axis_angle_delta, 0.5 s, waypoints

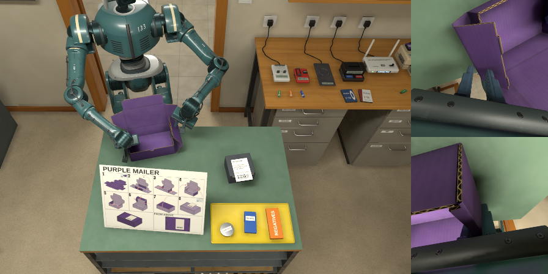R 459 -96 910, -53 2 -85, 0 -100 -3, 9. L 475 155 990, -27 -23 -93, -55 -76 35, 23. Base. Camera 1459 14 2269, -57 16 -81, 24 97 2

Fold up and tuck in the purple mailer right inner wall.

right position: -0.2 0.0 -0.7; rotation: 0.21 0.98 -0.01 1.4; gripper: 0.5
left position: -0.8 -4.0 -0.5; rotation: 0.44 0.46 0.77 29.1; gripper: 6.5
base: 0.0 0.0 0.0
